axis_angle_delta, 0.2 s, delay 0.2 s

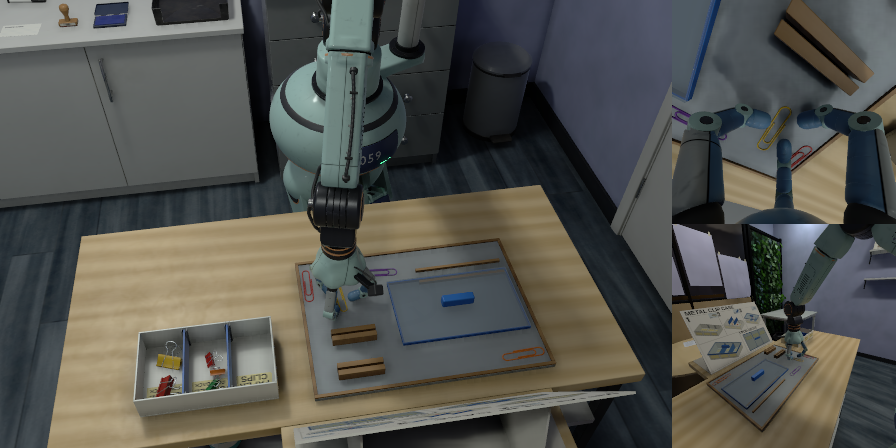R 421 -312 16, -1 0 -100, -32 -95 0, 33, tips 0 -24 133, 21 12 133, -21 12 133. Base. Camera 1047 -711 982, -59 37 -72, 54 84 -1

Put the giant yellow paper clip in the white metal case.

position: 0.0 0.0 -1.1; rotation: -0.51 -0.86 0.08 0.2; gripper: 3.0; thumb: 0.0 0.5 0.0; index: -0.4 -0.2 0.0; middle: 0.4 -0.2 0.0
base: 0.0 0.0 0.0
